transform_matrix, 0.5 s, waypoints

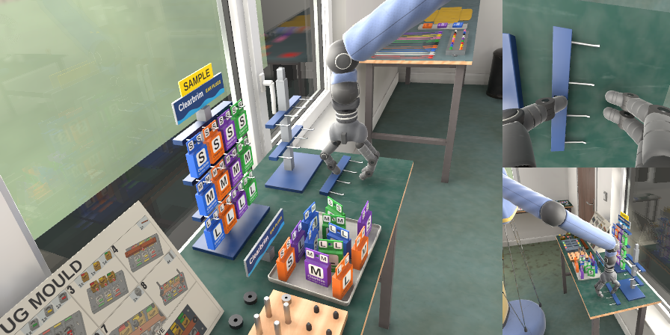R 776 -488 21, -6 0 -100, -98 -18 6, 61, tips 0 -43 168, 15 41 169, -15 41 169. Base. Camera 325 494 692, 57 -65 -50, -80 -59 -13
matrix: 0.181 -0.982 -0.062 0.776 -0.984 -0.181 -0.003 -0.488 -0.009 0.061 -0.998 0.021; gripper: 0.061; thumb: 0.000 -0.043 0.168; index: 0.015 0.041 0.169; middle: -0.015 0.041 0.169
base: 0.000 0.000 0.000

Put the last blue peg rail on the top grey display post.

matrix: 0.161 -0.986 -0.047 0.797 -0.987 -0.161 0.001 -0.485 -0.008 0.046 -0.999 0.038; gripper: 0.051; thumb: 0.000 -0.038 0.165; index: 0.015 0.033 0.161; middle: -0.015 0.033 0.161
